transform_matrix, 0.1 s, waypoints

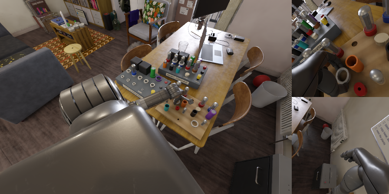R 554 -229 1335, 0 0 -100, 100 0 0, 96, tips 15 -12 123, 21 106 124, 4 106 125, -13 107 122, -28 104 102. L 456 327 773, 0 0 -100, -94 -34 1, 41, tips 15 -18 124, 24 -74 125, 6 -75 125, -10 -40 66, -21 -39 59. Base. Head 58 54. Camera 32 61 1451, 31 49 -81, 85 -53 0
right matrix: 0.001 1.000 0.000 0.554 1.000 -0.001 -0.001 -0.229 -0.001 0.000 -1.000 1.335; gripper: 0.096; thumb: 0.015 -0.012 0.123; index: 0.021 0.106 0.124; middle: 0.004 0.106 0.125; ring: -0.013 0.107 0.122; little: -0.028 0.104 0.102
left matrix: 0.340 -0.940 -0.004 0.456 -0.940 -0.340 -0.004 0.327 0.002 0.005 -1.000 0.773; gripper: 0.041; thumb: 0.015 -0.018 0.124; index: 0.024 -0.074 0.125; middle: 0.006 -0.075 0.125; ring: -0.010 -0.040 0.066; little: -0.021 -0.039 0.059
base: 0.000 0.000 0.000
head: 1.008 0.950

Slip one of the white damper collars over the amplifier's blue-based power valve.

right matrix: 0.001 1.000 -0.002 0.554 1.000 -0.001 0.000 -0.228 0.000 -0.002 -1.000 1.335
left matrix: 0.332 -0.943 0.000 0.454 -0.943 -0.332 -0.004 0.330 0.004 0.001 -1.000 0.788; gripper: 0.023; thumb: 0.017 -0.037 0.121; index: 0.023 -0.065 0.124; middle: 0.006 -0.067 0.123; ring: -0.010 -0.040 0.061; little: -0.021 -0.039 0.056
head: 1.002 0.945
